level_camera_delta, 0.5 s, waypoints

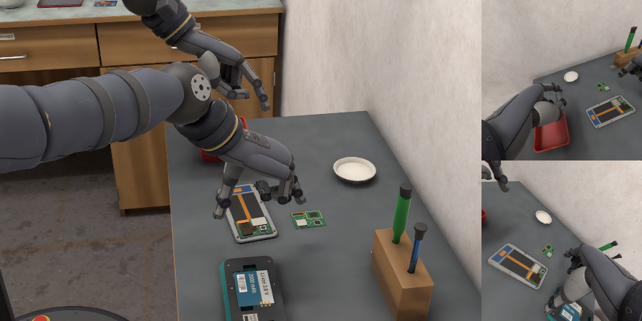R 25 536 693, 0 100 0, 97 0 26, 71, tips 15 -12 123, 16 106 124, 6 44 79, -10 40 66, -21 39 59. L -28 497 893, 9 94 -33, -97 0 -26, 0, tips 32 -78 95, 29 -110 121, 5 -41 64, -10 -38 59, -22 -37 55. Base. Camera 1489, 0 56 83, 100 1 0

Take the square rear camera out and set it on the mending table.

R503518510500500500474t500520495i499481497m501500495r500501500l500500500 L505510494501526491500t501500500i500500500m500500500r500500501l500500500 B501500500
